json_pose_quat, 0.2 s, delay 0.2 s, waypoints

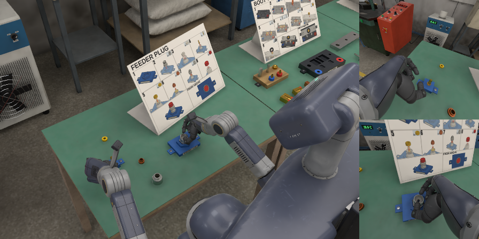R 569 -68 46, 25 45 -86, 87 -49 0, 13, tips 18 27 107, 18 65 108, 6 44 66, -10 41 58, -22 41 53. L 609 233 76, 46 -54 -70, -76 -65 0, 11, tips 17 -29 106, 18 -66 107, 6 -43 74, -10 -40 66, -21 -39 59. Base. Camera -155 479 1051, 57 -42 -71, -59 -81 0
{"right": {"position": [0.569, -0.068, 0.046], "rotation": [0.138, -0.831, -0.487, -0.230], "gripper": 0.013, "thumb": [0.018, 0.027, 0.107], "index": [0.018, 0.065, 0.108], "middle": [0.006, 0.044, 0.066], "ring": [-0.010, 0.041, 0.058], "little": [-0.022, 0.041, 0.053]}, "left": {"position": [0.609, 0.233, 0.076], "rotation": [0.161, 0.839, -0.386, 0.349], "gripper": 0.011, "thumb": [0.017, -0.029, 0.106], "index": [0.018, -0.066, 0.107], "middle": [0.006, -0.043, 0.074], "ring": [-0.010, -0.040, 0.066], "little": [-0.021, -0.039, 0.059]}, "base": [0.000, 0.000, 0.000]}

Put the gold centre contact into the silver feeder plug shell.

{"right": {"position": [0.566, -0.077, 0.052], "rotation": [0.134, -0.831, -0.488, -0.232], "gripper": 0.025, "thumb": [0.016, 0.018, 0.107], "index": [0.016, 0.076, 0.108], "middle": [0.006, 0.044, 0.073], "ring": [-0.010, 0.041, 0.062], "little": [-0.021, 0.039, 0.058]}, "left": {"position": [0.614, 0.228, 0.070], "gripper": 0.012, "thumb": [0.018, -0.029, 0.107], "middle": [0.006, -0.043, 0.075], "ring": [-0.010, -0.041, 0.066], "little": [-0.021, -0.039, 0.060]}}
